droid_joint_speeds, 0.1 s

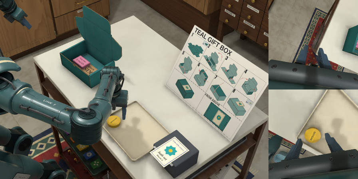R joints 95 76 -109 116 85 -77 0, 377 -355 50, 0 0 -100, 65 -76 0, 68. L joints 94 72 -91 136 69 -82 69, 404 267 155, 42 4 -90, 8 -100 -1, 30. Torso joints 354. Base. Camera -211 -1088 1108, 49 52 -70, 72 -70 -1

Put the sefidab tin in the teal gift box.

[-0.17, -0.06, -0.06, -0.08, -0.12, 0.20, 0.02, 0.38, 0.00, 0.00, 0.00, 0.00, 0.00, 0.00, 0.00, 0.73, 0.000, 0.000, 0.000, 0.00]
